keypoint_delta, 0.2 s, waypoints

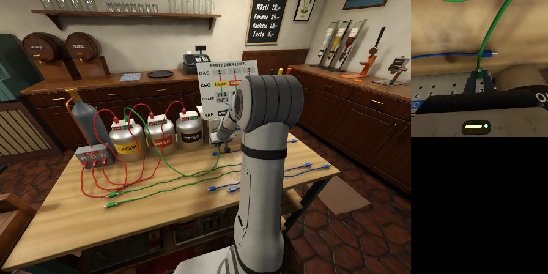R 70 531 645, -12 87 47, -96 1 -26, 15. Base. Camera 1396, 0 60 80, 100 0 0

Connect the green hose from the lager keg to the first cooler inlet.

R496502512485500495513500502 B500500500
